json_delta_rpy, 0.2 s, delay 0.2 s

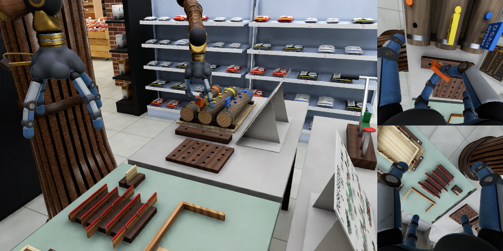R 474 -422 339, 0 0 -100, 0 100 0, 195, tips 0 -110 179, 109 0 179, 0 109 179, -109 0 179. L 497 285 171, 0 0 -100, 55 83 0, 6, tips 0 14 175, 115 0 177, 0 -11 174, -117 0 177. Base. Camera 1100 -882 621, -45 79 -41, 87 48 -2

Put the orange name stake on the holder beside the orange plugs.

{"left": {"position": {"x": -11.0, "y": 11.0, "z": 7.5}, "rotation": {"roll": -0.1, "pitch": 0.2, "yaw": -8.1}, "grip": 0.00}}
